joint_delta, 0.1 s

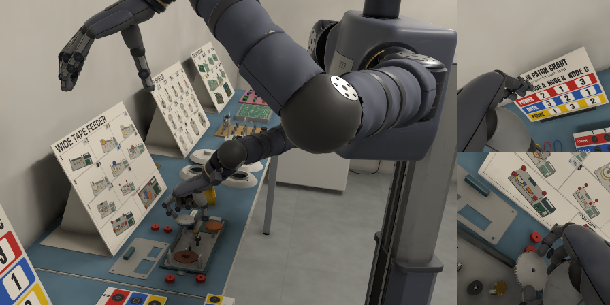R joints 3 32 -43 117 -9 -80 67, 411 -172 41, 0 0 -100, 96 -28 0, 28, tips 17 18 107, 16 77 108, 6 45 63, -10 43 56, -22 42 50. L joints 92 51 -58 103 70 -98 44, 560 254 503, 0 0 -100, -100 0 0, 96, tips 15 12 123, 21 -106 124, 4 -106 125, -13 -107 122, -28 -104 102. Torso joints 861. Base. Camera 475 1068 699, -12 -93 -35, -99 10 7

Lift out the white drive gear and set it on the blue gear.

R498499499496497504502485t500505499i501495499m500499501r500500500l501500500 L500499500499500500500500 B500500500
